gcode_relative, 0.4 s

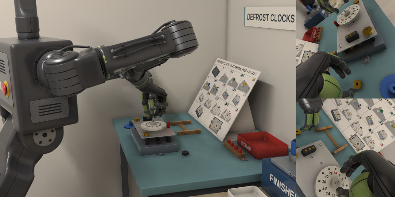R 457 0 125, 1 0 -100, 100 0 1, 30, tips 15 24 124, 24 69 125, 6 70 125, -10 40 66, -21 39 59. L 577 195 59, 1 -1 -100, 10 99 -1, 31, tips 15 -24 124, 24 -70 125, 6 -70 125, -10 -40 66, -22 -39 60. Base. Camera -305 -1091 514, 54 80 -24, 82 -57 -3

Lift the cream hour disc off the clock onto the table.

T1 G91 G1 X-0.4 Y1.6 Z0.2
T2 G91 G1 X0.0 Y-0.4 Z0.1 A0.0 B0.0 C0.0 S30.4
